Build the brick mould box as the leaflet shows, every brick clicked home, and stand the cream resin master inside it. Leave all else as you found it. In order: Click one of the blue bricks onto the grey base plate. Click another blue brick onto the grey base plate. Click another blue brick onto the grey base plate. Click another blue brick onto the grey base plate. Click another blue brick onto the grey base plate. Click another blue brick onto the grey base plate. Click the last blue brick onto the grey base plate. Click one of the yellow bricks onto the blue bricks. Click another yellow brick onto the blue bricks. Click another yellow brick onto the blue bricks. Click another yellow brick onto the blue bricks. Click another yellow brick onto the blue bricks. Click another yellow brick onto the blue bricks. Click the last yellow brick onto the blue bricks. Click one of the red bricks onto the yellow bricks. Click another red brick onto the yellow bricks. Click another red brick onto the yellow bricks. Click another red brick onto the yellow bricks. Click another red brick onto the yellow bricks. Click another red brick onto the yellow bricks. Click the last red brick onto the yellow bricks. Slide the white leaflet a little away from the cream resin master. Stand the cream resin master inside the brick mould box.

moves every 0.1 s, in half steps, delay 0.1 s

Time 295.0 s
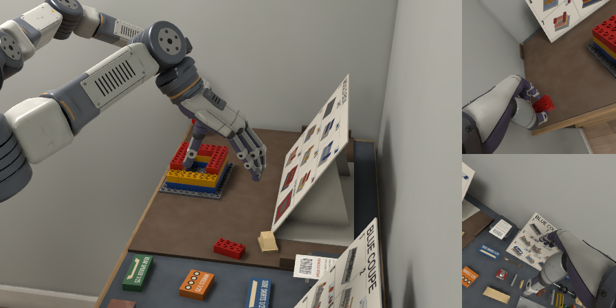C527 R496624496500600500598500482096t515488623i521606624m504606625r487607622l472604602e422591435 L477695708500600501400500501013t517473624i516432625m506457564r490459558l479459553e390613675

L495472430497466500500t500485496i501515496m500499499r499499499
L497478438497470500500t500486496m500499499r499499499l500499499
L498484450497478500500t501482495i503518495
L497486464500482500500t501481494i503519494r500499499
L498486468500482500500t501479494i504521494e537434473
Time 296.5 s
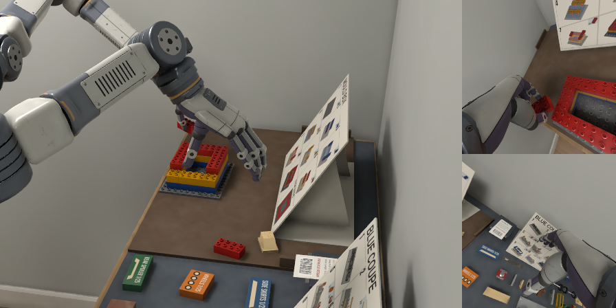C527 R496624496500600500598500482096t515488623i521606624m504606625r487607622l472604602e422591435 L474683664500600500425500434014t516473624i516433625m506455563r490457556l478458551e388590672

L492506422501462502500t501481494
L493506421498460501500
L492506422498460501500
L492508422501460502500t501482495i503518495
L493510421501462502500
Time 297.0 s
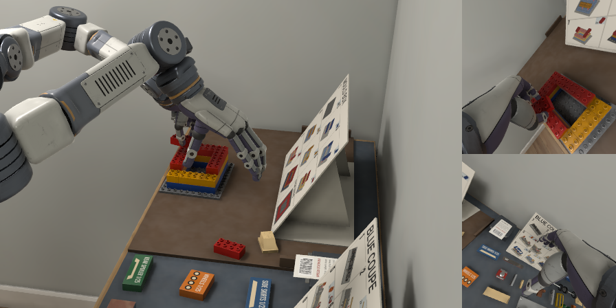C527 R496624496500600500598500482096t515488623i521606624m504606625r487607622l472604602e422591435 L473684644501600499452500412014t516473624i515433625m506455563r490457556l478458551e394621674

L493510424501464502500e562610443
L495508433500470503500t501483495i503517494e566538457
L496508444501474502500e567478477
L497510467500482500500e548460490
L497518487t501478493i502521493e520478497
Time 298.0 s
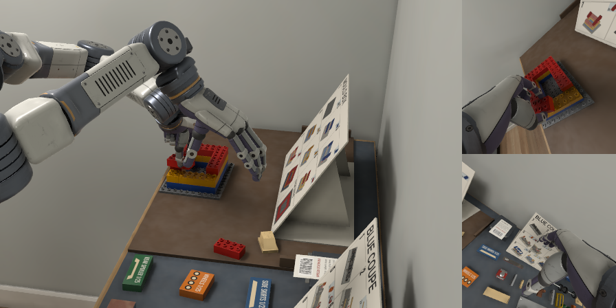C527 R496624496500600500598500482096t515488623i521606624m504606625r487607622l472604602e422591435 L472689627500600500479500402012t513472624i526434625m506455563r490457556l478458551e412639664

L499500498500498500500t509472489i494529487
L499500498503488503500t510473490i496528488e519484495
L499500498504478505500t511475491i498526490e537460491
L500500500507472505500t509477493i499523492e546448487
L499500498505470506500t507479493i495522492e544446485
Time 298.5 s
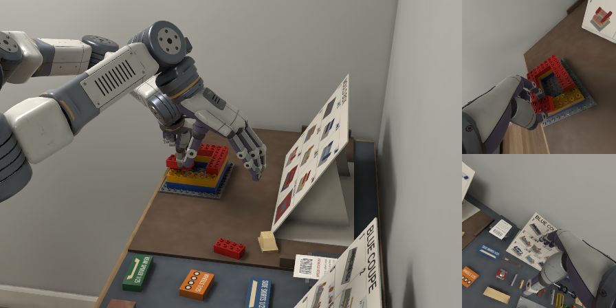C527 R496624496500600500598500482096t515488623i521606624m504606625r487607622l472604602e422591435 L471689626498600502489501401014t515473624i521433625m506455563r490457556l478458551e415636663

L499500498505468506500t504480494i499520493e542454482
L497498500505470506500t500484496i501515496e535464482
L498500501504482505500t498488497i501511497
Lt497490498i501509498
L500500500t498491498i501509498
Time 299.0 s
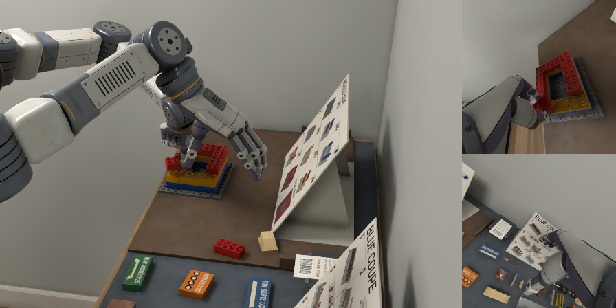C527 R496624496500600500598500482096t515488623i521606624m504606625r487607622l472604602e422591435 L471689627493600505511506401015t520474624i515433625m506455563r490457556l478458551e424626659

Lt499490498
Lt500488497i502511497
Lt499486497i502513497
L500500500498502501500
L501500502497516500500t499486496i502514496
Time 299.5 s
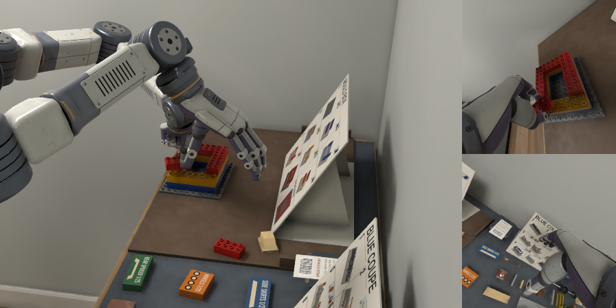C527 R496624496500600500598500482096t515488623i521606624m504606625r487607622l472604602e422591435 L471689626493600505511505401015t518474624i515432625m506455563r490457556l478458551e424626659

L501500502496530498500i502514497e483484517
L501500502494540499500t499488497i502513497
L501500502494542499500t499489497i502512497
L501500504494542499500
L501500504496538501500t500490498i502512497
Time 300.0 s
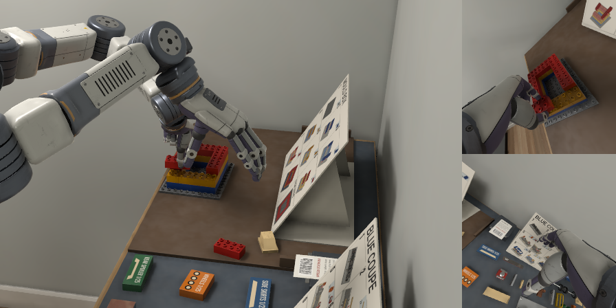C527 R496624496500600500598500482096t515488623i521606624m504606625r487607622l472604602e422591435 L471689627494600502482501402015t517474624i515432625m506455563r490457556l478458551e420623663

L501500502497526500500t500489497
Lt500487497i502513497
hold
hold
L502500499499488498500
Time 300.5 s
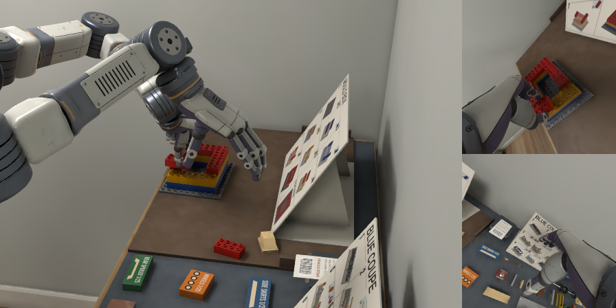C527 R496624496500600500598500482096t515488623i521606624m504606625r487607622l472604602e422591435 L471689627494600501468500405015t516474624i515432625m506455563r490457556l478458551e416622665

L502498499499480496500
L502498499499484496500
Lt500489497i502512497
hold
hold
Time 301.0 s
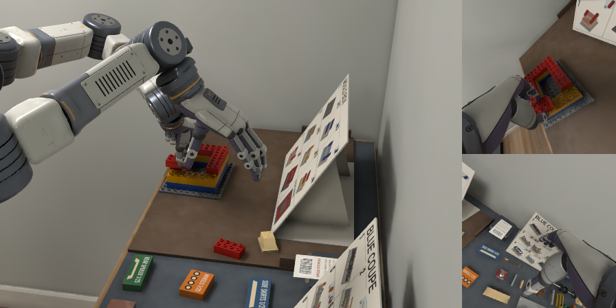C527 R496624496500600500598500482096t515488623i521606624m504606625r487607622l472604602e422591435 L472689627497600500477500403015t516474624i515432625m506455563r490457556l478458551e417623665

L502508499502500499500
L504514499t501486497i502514496
L504520502t501485497i502515496
L502522506t501485496
L501524507i502515496
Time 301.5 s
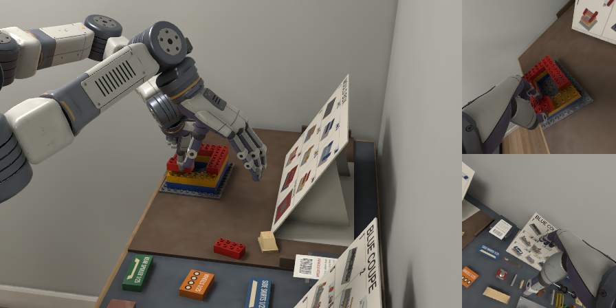C527 R496624496500600500598500482096t515488623i521606624m504606625r487607622l472604602e422591435 L472692627497600501477500403015t515474624i516433625m506455563r490457556l478458551e417623664

L499520506t500486496i501514496
L494512505t500487497
L488506504i501513497
L494508502t501485496i502514496
L503508500t501482495i503518495
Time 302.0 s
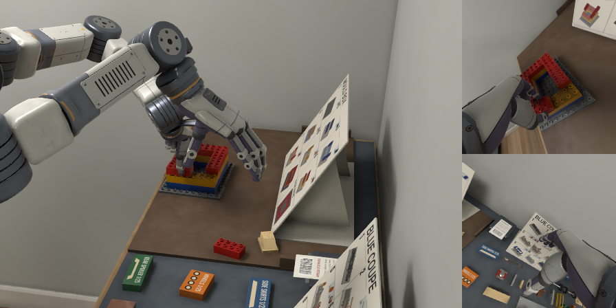C527 R496624496500600500598500482096t515488623i521606624m504606625r487607622l472604602e422591435 L472695628498600501477501403015t516474624i515433625m506455563r490457556l478458551e417624664

L503510500t502471490i505528489m500500501r500500501l501500501
L501512502t503464486i506534485
L501514502t503464485
L503518500i501534484r500499499
L501530502m500500499l500500499
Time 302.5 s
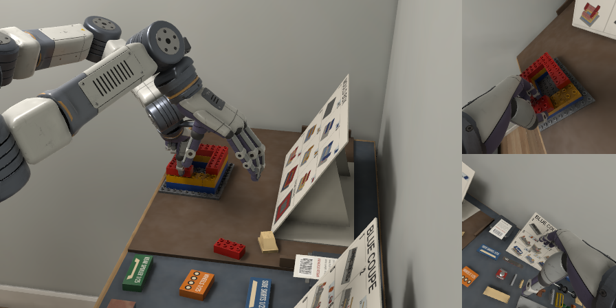C527 R496624496500600500598500482096t515488623i521606624m504606625r487607622l472604602e422591435 L472696628498600501477501403014t515473624i516433625m506455563r490457557l479458552e417625664

L497540503
L497538503
L497530503
hold
hold
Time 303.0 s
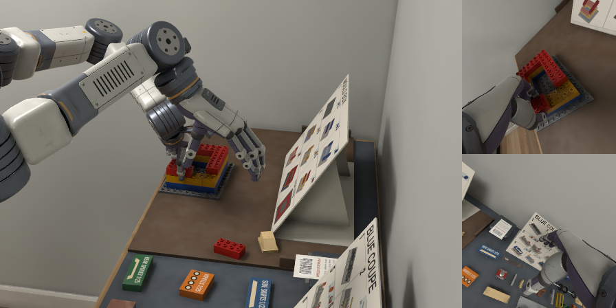C527 R496624496500600500598500482096t515488623i521606624m504606625r487607622l472604602e422591435 L472699628498600501477501403013t515473624i515434625m506455562r490457556l478458551e418626664

hold
Lt502481495i503518495
L498512501t499500500i500501500
L498506501t500502500i500498500
L498494501t500504500i500496500
L498462501t500510500i500491500m500501503r500501502l500501501
L497434497t500510500i500490500m500501507r500500504l501503503e495474507
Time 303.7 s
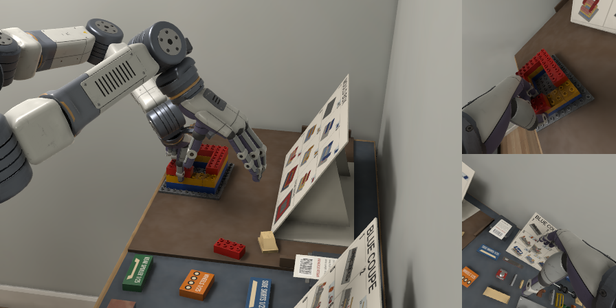C527 R496624496500600500598500482096t515488623i521606624m504606625r487607622l472604602e422591435 L472700628497600501477500403018t515476624i515431625m506455562r490457556l478458551e418626664

L483444475500500497500t500506500i500495500m500502508r500501505l500501504
L471474457498500494500t500501500m500501507r500503505l500501503
L476504463m500500505r500503504l500501506
L490516485r500501504
L499524498m500499502
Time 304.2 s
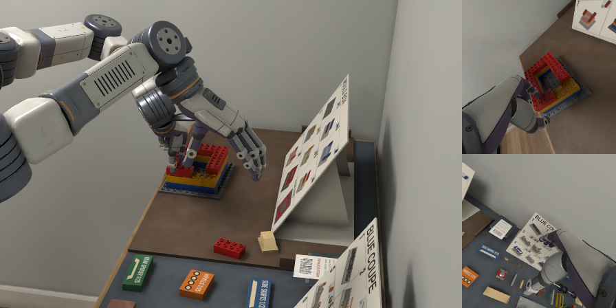C527 R496624496500600500598500482096t515488623i521606624m504606625r487607622l472604602e422591435 L468690622500600500477500403028t514484624i515423625m506457572r490460562l478460555e418623664

L500526500r500500502
L498528501m500500501r500500502
L497538500t501499500
L498540501i501499501
Li501499502
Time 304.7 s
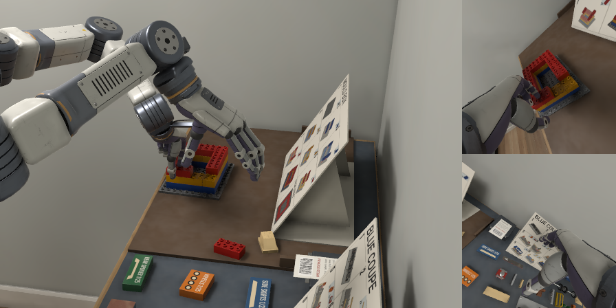C527 R495623496500600500598500482096t515488623i521606624m504606625r487607622l472604602e422591435 L468693621502600502477502403028t514483624i514424624m506457574r490460566l478461559e419625663

hold
hold
hold
L500514503i502499502
L500496503i502499503
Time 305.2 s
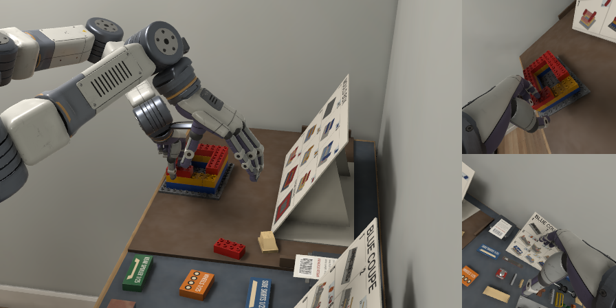C527 R495623496500600500598500482096t515488623i521606624m504606625r487607622l472604602e422591435 L468693621503600504477504403027t515483624i515424625m506457574r490460566l478461559e419625663

L503486503i501499502
L503478497
L511476478497502500500
L519480457500504500500i500500499
L533486435500506500500i499501498e554504459
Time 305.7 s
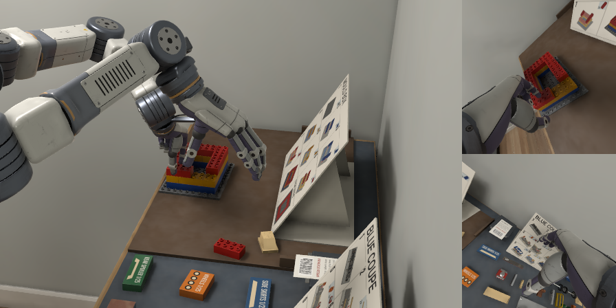C527 R496623496500600500598500482096t515488623i521606624m504606625r487607622l472604602e422591435 L469689619500600500476501403028t515483624i516423627m506457574r490460566l478461559e419624663

L540490422500508500500e564506446
L542496415500510500500e567510436
L541502411500510500500
L541508411500510500500e564506426
L543512409500510500500e561496423
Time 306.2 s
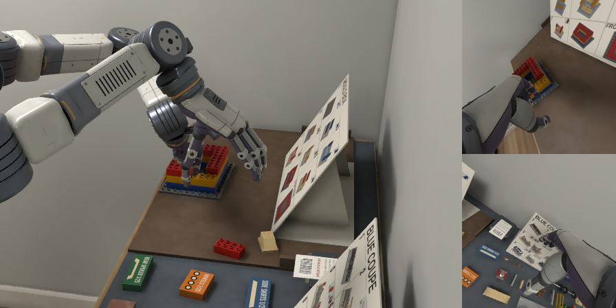C527 R496624496500600500598500482096t515488623i521606624m504606625r487607622l472604602e422591435 L479688599500600501469501405027t515483624i515424625m506457574r490460566l478461559e435627650

L546514410500510500500e556494422
L544516411500508500500e552488418
L542520412499508498500e546490414
L542522412499510498500
L539524418500510500500
